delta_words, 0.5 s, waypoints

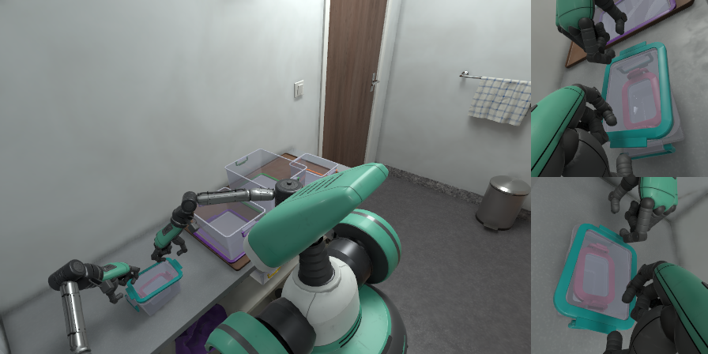R -368 755 694, 0 100 0, -89 0 -46, 22, tips 17 21 106, 17 73 108, 6 44 74, -10 40 66, -22 39 60. L -476 759 572, 1 100 1, -37 1 -93, 22, tips 16 -21 106, 17 -73 107, 7 -43 74, -10 -40 66, -22 -39 59. Base. Camera 866, -3 54 84, 100 6 0

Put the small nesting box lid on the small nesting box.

R right 10 down 1 near 1 cw 6 open 1t499500500i500500500m500500500r500500500l500500500 L left 1 down 1 away 9 cw 6t500500500i500500500m500500500r500500500l500500500 B500500500
